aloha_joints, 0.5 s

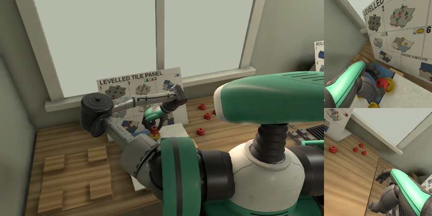R joints 132 87 -122 132 -111 63 -135, 440 -275 156, 0 1 -100, 99 10 0, 64, tips 15 7 124, 24 86 126, 7 87 125, -10 41 66, -22 39 59. L joints 113 49 -111 113 71 -105 137, 472 250 115, 1 0 -100, -25 -97 0, 23, tips 15 -26 124, 24 -64 125, 6 -64 126, -10 -43 56, -22 -42 51. Torso joints 250. Base. Camera -300 258 798, 80 -5 -60, -6 -100 0
[1.966, 0.852, -1.940, 1.980, 1.231, -1.832, 2.391, 0.24, 0.015, -0.026, 0.124, 0.024, -0.064, 0.125, 0.006, -0.064, 0.126, -0.010, -0.043, 0.056, -0.022, -0.042, 0.051, 2.312, 1.525, -2.126, 2.312, -1.938, 1.107, -2.365, 0.67, 0.015, 0.007, 0.124, 0.024, 0.086, 0.126, 0.007, 0.087, 0.125, -0.010, 0.041, 0.066, -0.022, 0.039, 0.059, 0.250, 0.000, 0.000, 0.000]

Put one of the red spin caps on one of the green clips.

[1.956, 0.846, -1.942, 1.965, 1.224, -1.823, 2.386, 0.08, 0.015, -0.033, 0.122, 0.023, -0.061, 0.124, 0.006, -0.060, 0.124, -0.011, -0.043, 0.056, -0.021, -0.041, 0.052, 2.312, 1.525, -2.126, 2.312, -1.937, 1.106, -2.365, 0.67, 0.015, 0.008, 0.124, 0.024, 0.086, 0.126, 0.007, 0.087, 0.125, -0.010, 0.041, 0.065, -0.022, 0.039, 0.059, 0.250, 0.000, 0.000, 0.000]
